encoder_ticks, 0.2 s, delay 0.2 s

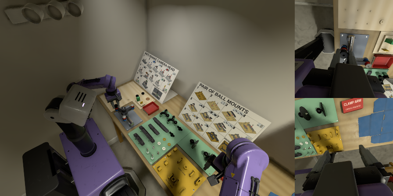R joints 169 68 41 98 56 150 142, 401 -409 228, 0 0 -100, 0 -100 0, 94. L joints 92 84 122 138 -5 -146 -159, 305 281 113, 0 0 -100, 99 -12 0, 25. Torso joints 621. Base. Camera 102 -371 811, 42 57 -70, 79 -61 -2
3976,2819,2512,3160,2685,3758,3661,94,3094,2999,3435,3619,1987,389,237,25,621,0,0,2048

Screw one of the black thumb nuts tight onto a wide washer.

3976,2819,2512,3160,2685,3758,3661,94,3097,2997,3431,3618,1985,390,262,35,621,0,0,2048
